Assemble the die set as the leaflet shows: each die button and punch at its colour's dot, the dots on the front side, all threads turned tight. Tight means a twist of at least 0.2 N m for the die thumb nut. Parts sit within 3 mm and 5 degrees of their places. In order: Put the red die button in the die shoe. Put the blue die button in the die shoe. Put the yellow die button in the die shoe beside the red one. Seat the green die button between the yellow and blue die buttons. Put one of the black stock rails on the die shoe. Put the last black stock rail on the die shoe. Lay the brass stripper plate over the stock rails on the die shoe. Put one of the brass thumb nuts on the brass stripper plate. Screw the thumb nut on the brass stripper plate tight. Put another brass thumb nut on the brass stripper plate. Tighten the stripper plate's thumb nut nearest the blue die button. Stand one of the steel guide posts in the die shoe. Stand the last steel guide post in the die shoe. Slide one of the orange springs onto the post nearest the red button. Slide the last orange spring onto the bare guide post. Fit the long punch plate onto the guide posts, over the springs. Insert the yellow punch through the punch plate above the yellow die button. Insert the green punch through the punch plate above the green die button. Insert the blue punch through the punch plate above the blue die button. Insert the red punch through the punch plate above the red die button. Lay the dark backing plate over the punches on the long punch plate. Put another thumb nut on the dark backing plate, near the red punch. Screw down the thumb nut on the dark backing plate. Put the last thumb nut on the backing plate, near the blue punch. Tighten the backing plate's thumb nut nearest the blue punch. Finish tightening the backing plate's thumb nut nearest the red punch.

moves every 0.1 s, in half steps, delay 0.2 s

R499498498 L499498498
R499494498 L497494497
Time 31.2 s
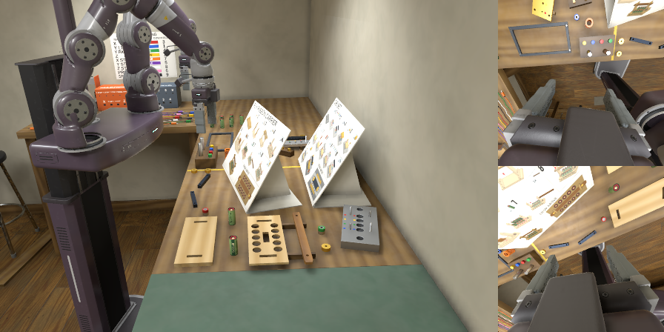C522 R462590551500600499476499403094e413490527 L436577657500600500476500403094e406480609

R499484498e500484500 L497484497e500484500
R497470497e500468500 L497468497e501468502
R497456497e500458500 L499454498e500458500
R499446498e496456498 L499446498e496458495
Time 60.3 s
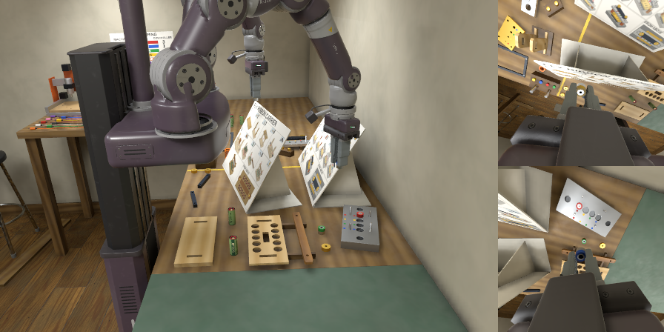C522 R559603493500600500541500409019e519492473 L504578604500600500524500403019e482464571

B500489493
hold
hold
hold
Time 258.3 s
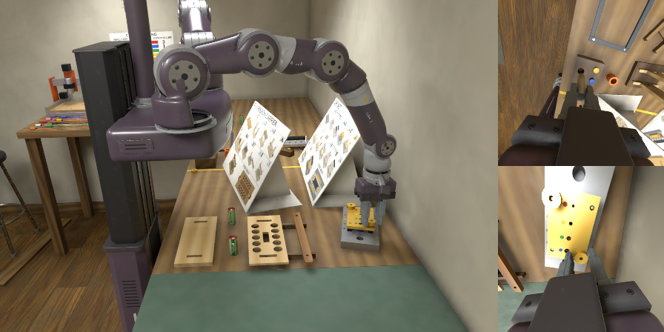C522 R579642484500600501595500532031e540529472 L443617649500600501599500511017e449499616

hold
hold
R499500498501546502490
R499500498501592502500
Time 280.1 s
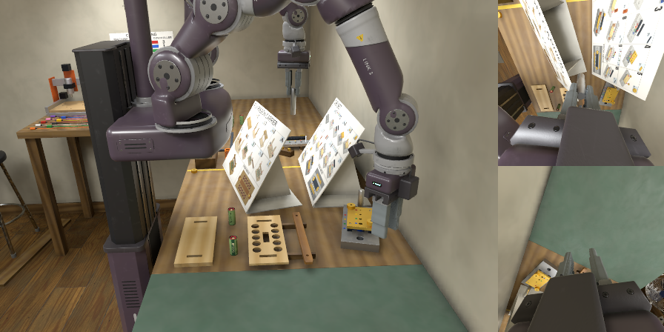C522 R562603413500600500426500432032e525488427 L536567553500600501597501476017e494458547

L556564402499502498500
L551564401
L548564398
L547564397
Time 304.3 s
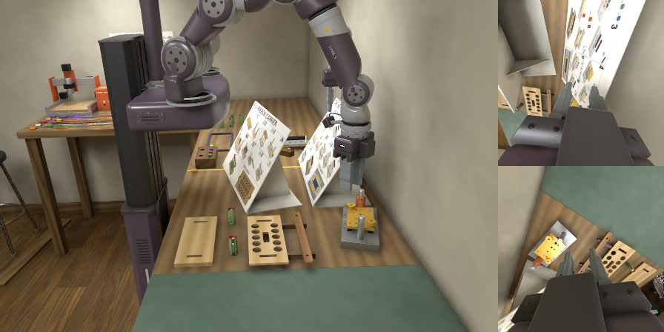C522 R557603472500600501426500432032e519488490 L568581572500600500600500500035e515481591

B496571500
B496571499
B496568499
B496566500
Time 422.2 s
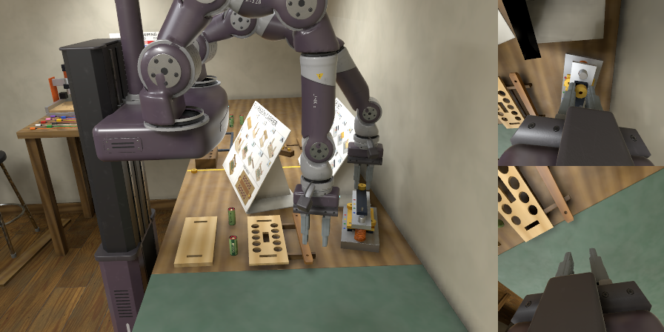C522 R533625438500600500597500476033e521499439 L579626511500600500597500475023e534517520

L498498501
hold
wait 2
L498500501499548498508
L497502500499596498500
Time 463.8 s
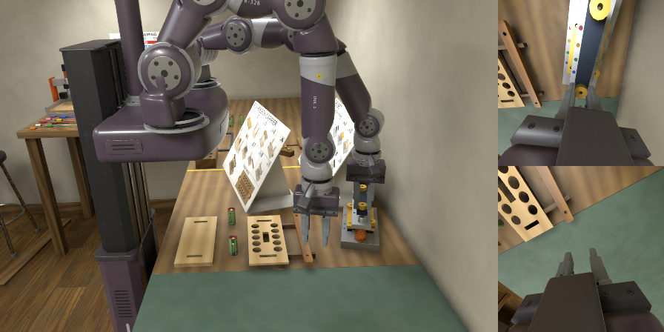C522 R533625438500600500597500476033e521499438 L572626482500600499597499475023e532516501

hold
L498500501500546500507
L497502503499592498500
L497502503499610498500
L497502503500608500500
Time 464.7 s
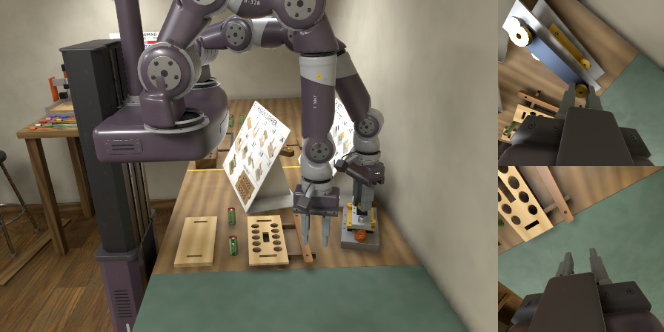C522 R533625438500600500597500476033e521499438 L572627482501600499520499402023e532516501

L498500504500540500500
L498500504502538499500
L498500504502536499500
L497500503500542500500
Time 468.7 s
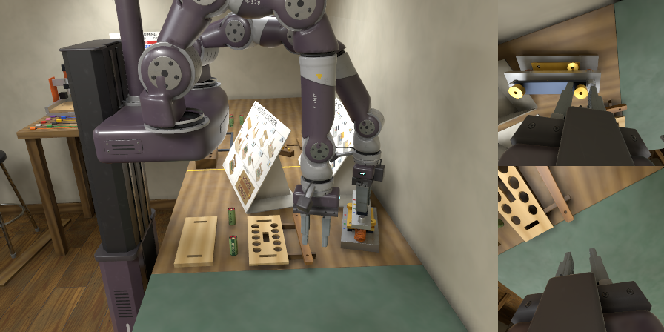C522 R533625438500600500597500476033e521499438 L572627482501600499467500406031e531517501

L498498501500382500500
L498498501498384501500
L498498501498384501500
L498498501500384500500
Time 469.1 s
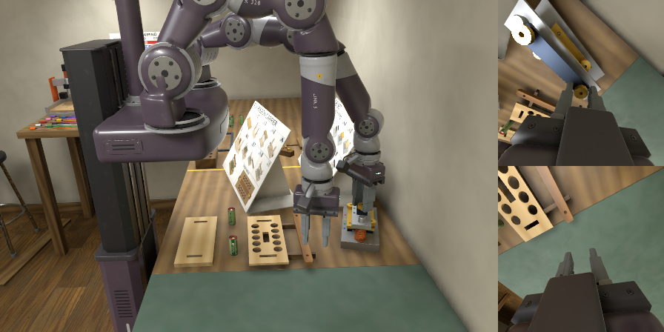C522 R533625438500600500597500476033e521499438 L572627482501600499560499420031e531517502

L498498501500382500500
L498498501498382501500
L497498503498382501500
L497498503500384500500
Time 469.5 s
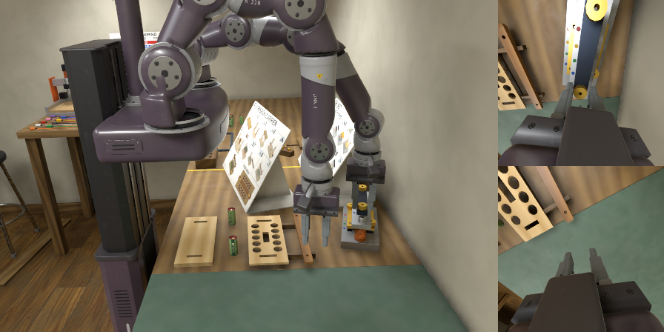C522 R533625438500600500597500476033e521499438 L572627482500600499600500494031e531517502

L498498501500384500500
L497498500500390500500
L497498503500430500500
L498498501
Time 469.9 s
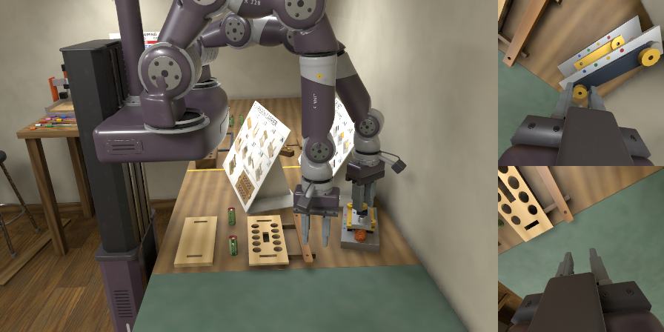C522 R533625438500600500597500476033e521499438 L572627482501600499570500571031e531517502

L498498501
L498498501500500500500
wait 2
L496498501500548500490
L496498501500596500500
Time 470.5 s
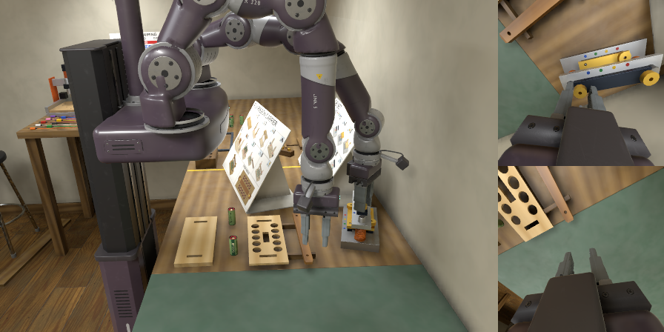C522 R533625438500600500597500476033e521499438 L572627482501600499562500579031e531517502

L498498501500616500500
L500498503499618498500
L498498501499616498500
L498498501500616497496
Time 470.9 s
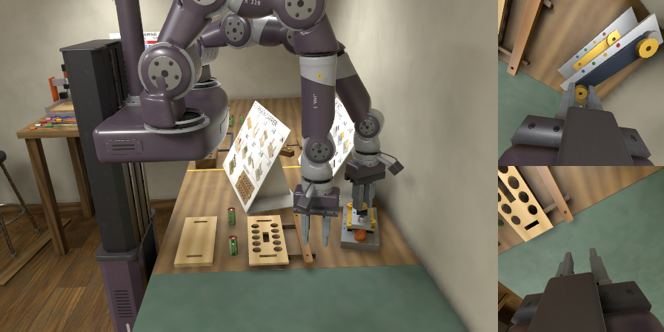C522 R533625438500600500597500476033e521499438 L572627482500600499597500523024e531517502

L498498501500616497500
L498498501500610500500
L498498501500584500500
L498498501500556500500
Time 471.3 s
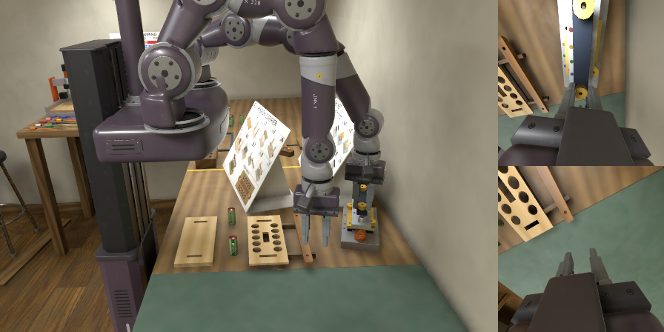C522 R533625438500600500597500476033e521499438 L572627482501600499581499442024e531517502

L498498501500542500500
L498498501499538498500
L498498501499538498500
L498498501500544500500
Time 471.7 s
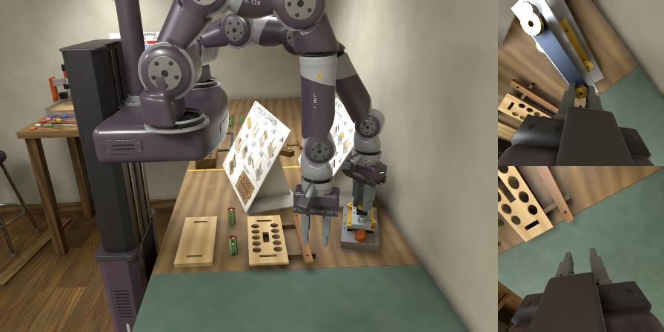C522 R533625438500600500597500476033e521499438 L572627482500600499550499413024e531517502

L498498501502570499500
L497498503500592497500
L497498503500580500500
L497498503500554500500
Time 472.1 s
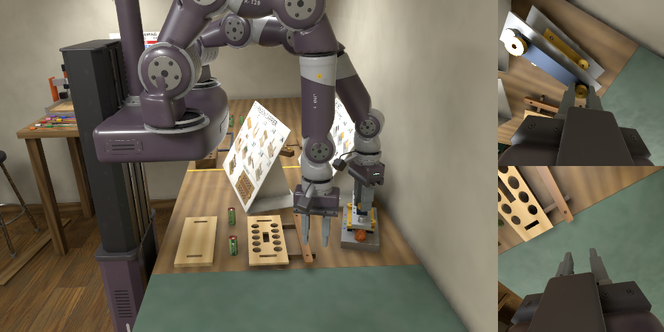C522 R533625438500600500597500476033e521499438 L572627482501600499508499400024e531517502

L500498503500542500500
L500498503500538500500
L500498503500538500500
L497498503500544497500
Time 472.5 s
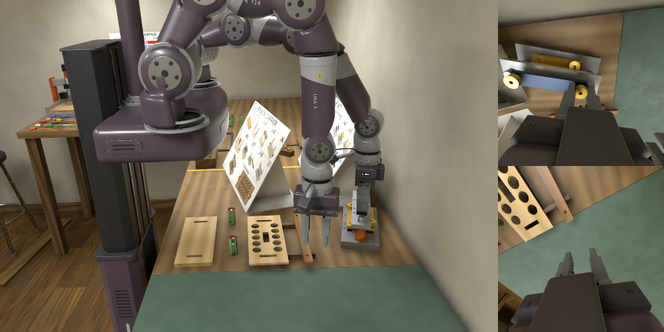C522 R533625438500600500597500476033e521499438 L572627482500600499467499406024e531517502

L497498503500570497500
L497498503500598500500
L497498503500612500500
L498498504502616499500
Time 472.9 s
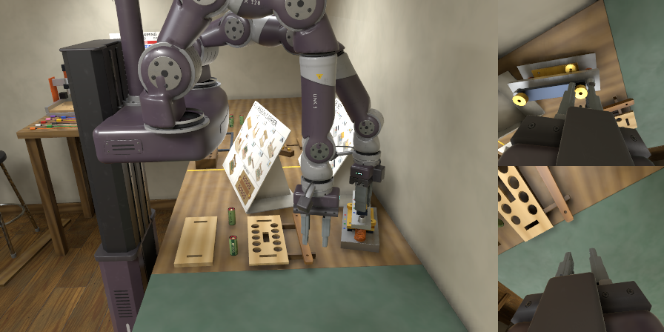C522 R533625438500600500597500476033e521499438 L572627482501600499429500429024e531517502

L498498504502616499500
L500498503500616497500
L500498503499616498500
L500498503499616498500
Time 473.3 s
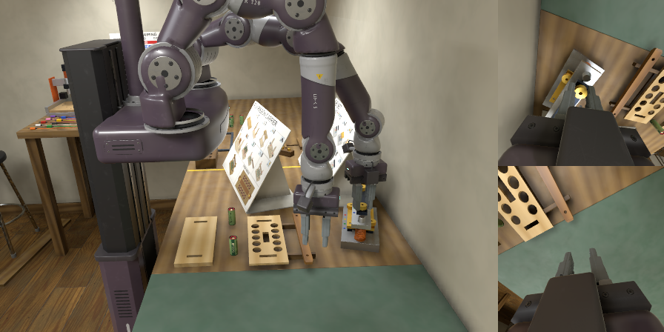C522 R533625438500600500597500476033e521499438 L572627482500600499400500507024e531517502

L500498503500614497500
L498498501500610497500
L498498501502584499500
L498498501500554500500
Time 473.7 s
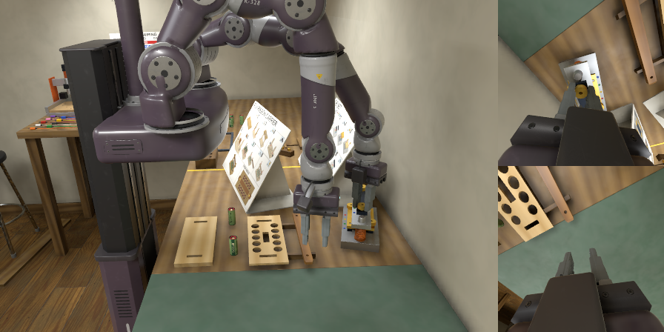C522 R533625438500600500597500476033e521499438 L572627482500600499440501580023e530517502

L498498501499542498500
L498498501499538498500
L498498501500538500500
L498498501500536500510
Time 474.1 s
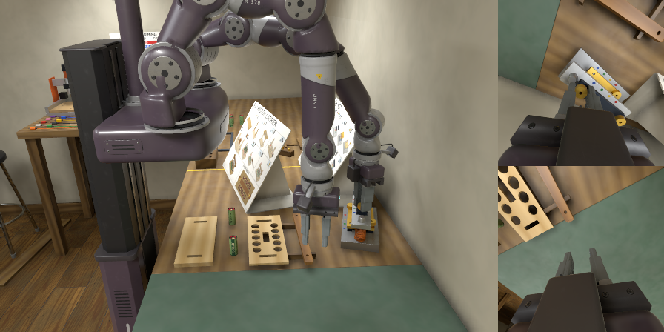C522 R533625438500600500597500476033e521499439 L572627482501600499478501598023e530517502

L498498501500522500508
hold
hold
hold
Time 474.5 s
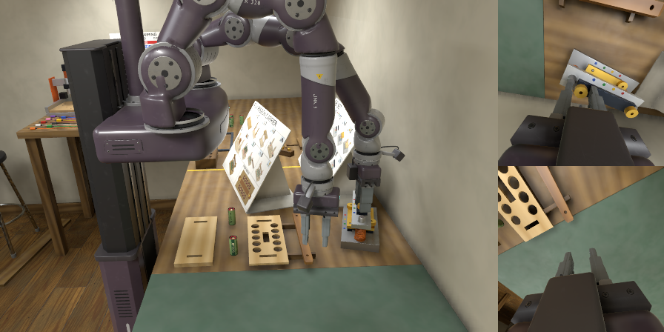C522 R533625438500600500597500476033e521499438 L572627482500600499499501600031e530518502

hold
L497498503499492498500
L497498503500452500500
L498498501500410500500
L498498501500388500500
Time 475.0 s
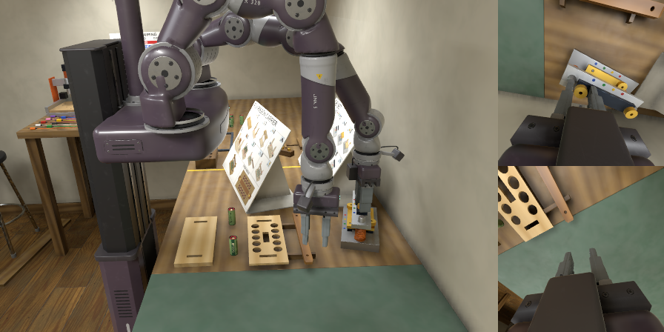C522 R533625438500600500597500476033e521499438 L572627482500600499484501599031e530517502

L498498501500384500500
L498498501500384500500
L498498501498384501500
L498498501498384501500
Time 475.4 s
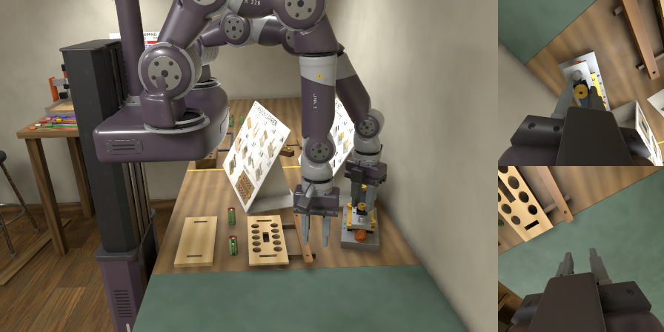C522 R533625438500600500597500476033e521499438 L572627482501600499416501554031e530518502

L497498503501384502500
L496498501501386502500
L497498500500390500500
L498498501500416500500
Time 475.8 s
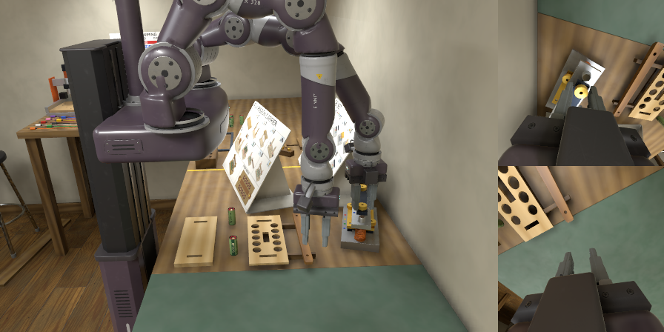C522 R533625438500600500597500476033e521499438 L572627482500600499404500471031e530518502

L498498501500444500500
L497498503498458501500
L497498503498464501500
L498498501500462500500
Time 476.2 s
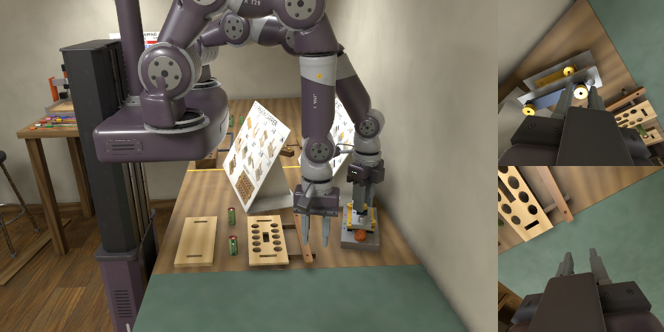C522 R533625438500600500597500476033e521499438 L572627482500600499430500429031e530518502

L498500501500458500500
L498498501500430500500
L497498503500402500500
L498498501500388500500
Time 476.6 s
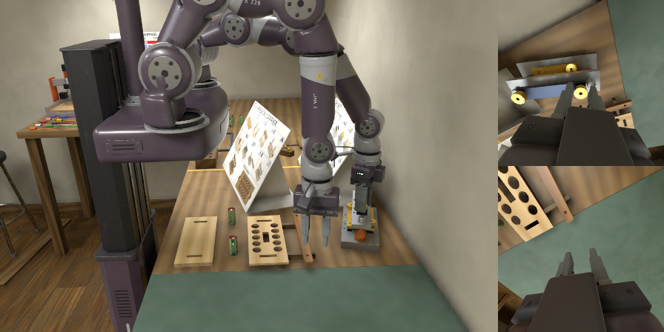C522 R533625438500600500597500476033e521499438 L572627482500600499453499412031e530518502

L498498501500384500500
L498498501500384500500
L496498501498384501500
L496498501498384501500
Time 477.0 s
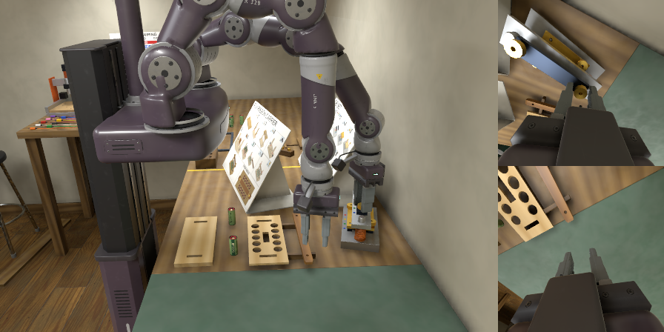C522 R533625438500600500597500476033e521499438 L572627482500600500543499410031e530518502

L498498501500384500500
Re498500501 L498498501500384500500e506498498
L498498501500384500500
L498498501500384500500
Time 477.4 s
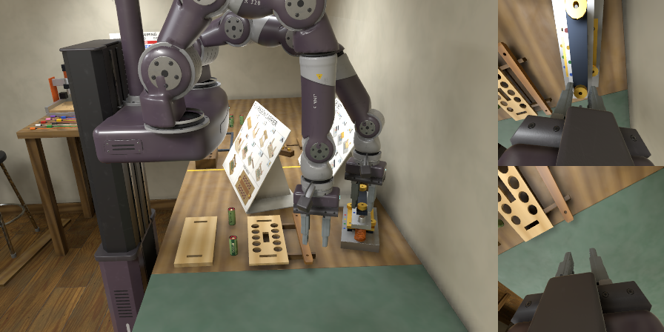C522 R533625438500600500597500476033e520499439 L572627482500600499597500474031e531517502

L498498501500384500500
L498498501500384500500
L498498501500392500500
L497498503500434500500
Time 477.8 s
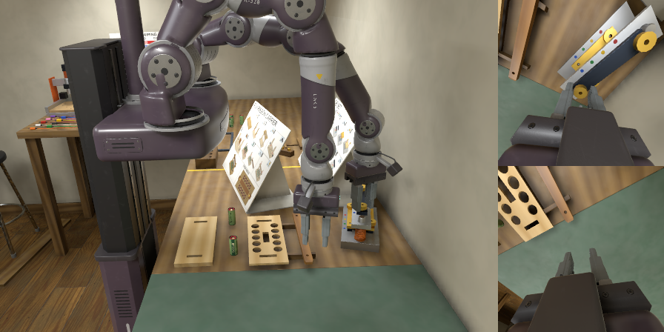C522 R533625438500600500597500476033e520499438 L572627482500600499582500557031e531517502

L498498501500476500500
L498498501
hold
L497498503499508498490
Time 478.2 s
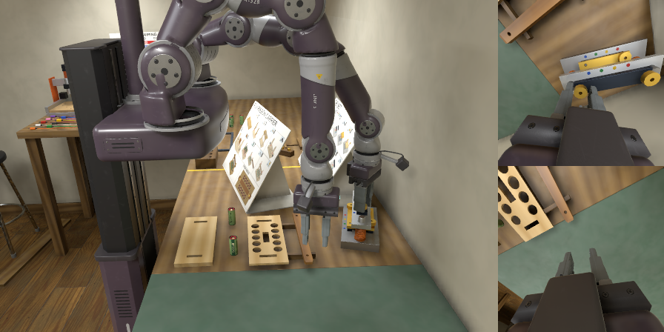C522 R533625438500600500597500476033e520499438 L572627482500600499562501579031e531518502

L497498503499548498500
L498498501500592500500
L498498501502612499500
L498498501500616497500
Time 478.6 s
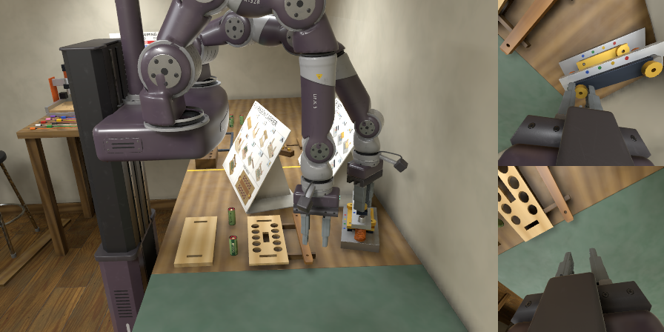C522 R533625438500600500597500476033e520499438 L572627482500600499585500553023e531517502

L498498501499618498500
L498498501500616500500
L498498501500616500500
L498498501500616500500
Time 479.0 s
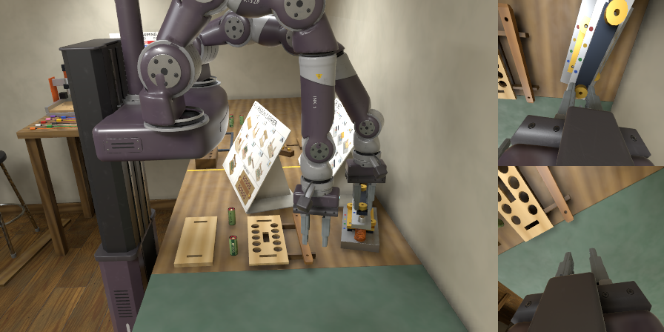C522 R533625438500600500597500476033e520499439 L572627482500600499595499470023e531518502

L498498501499616498500
L498498501499616498500
L498498501500614497500
L498498501500616497500
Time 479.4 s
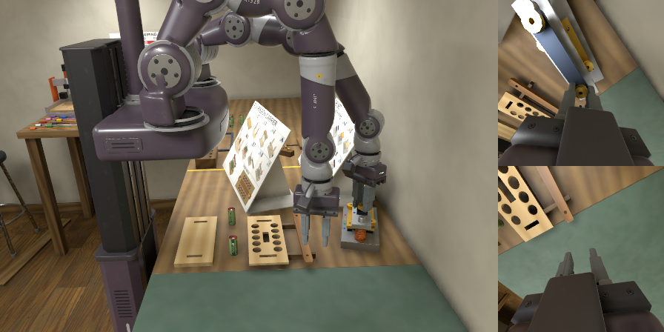C522 R533625438500600500597500476033e520499439 L572627482500600499539499408023e531518502

L498498501502618499500
L498498501500616500500
L498498501500616500500
L498498501499616498500
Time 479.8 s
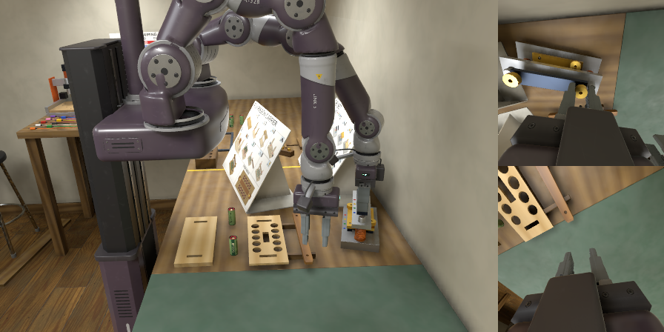C522 R533625438500600500597500476033e520499439 L572627482500600499456499410023e530518502

L498498501500616497500
L498498501500616497500
L498498501502616499500
L498498501500616500500
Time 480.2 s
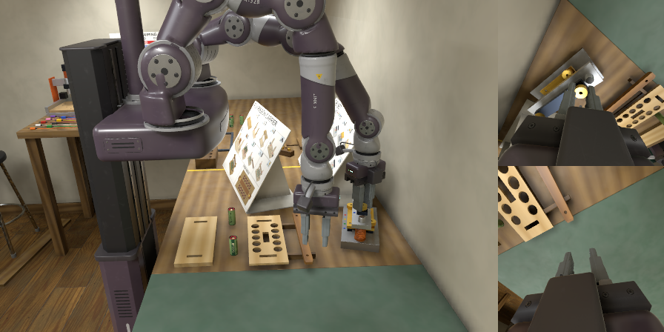C522 R533625438500600500597500476033e520499439 L572627482501600499403500475023e530518502

L498498501499616498500
L498498501499616498500
L498498501500614497500
L498498501500616497500
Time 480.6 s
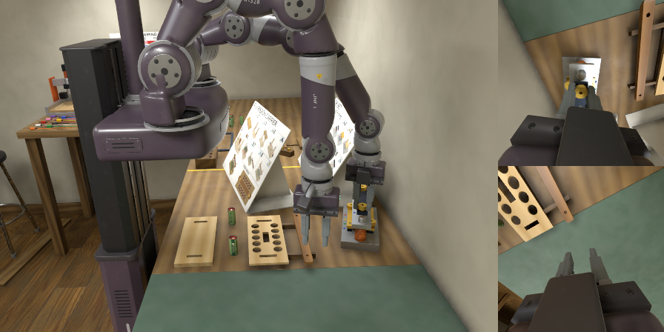C522 R533625438500600500597500476033e520499438 L572627482500600499418501557023e530518502

L498498501500616497500
L497498503500608500508
L497498503500568500500
hold
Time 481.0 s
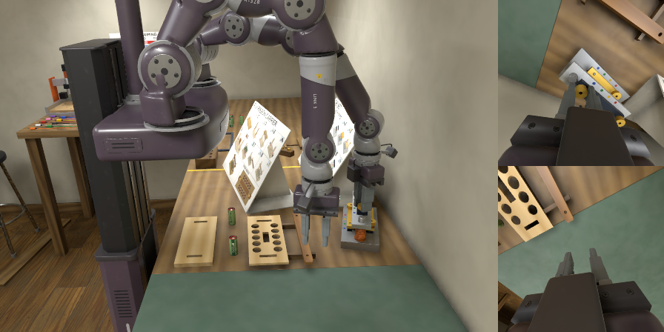C522 R533625438500600500597500476033e520499438 L572627482500600499488501599024e530518502

hold
L498498501500492500500
L498498501500452500500
L497498500500410500500
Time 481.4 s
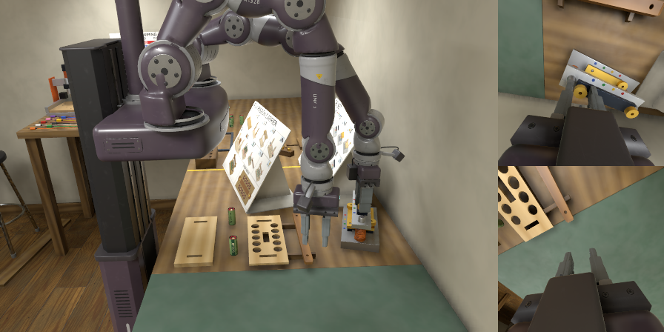C522 R533625438500600500597500476033e520499438 L572627482500600499497501600031e530518502

L497498500500388500500
L498498501500384500500
L498498501500382500500
L498498501500384500500
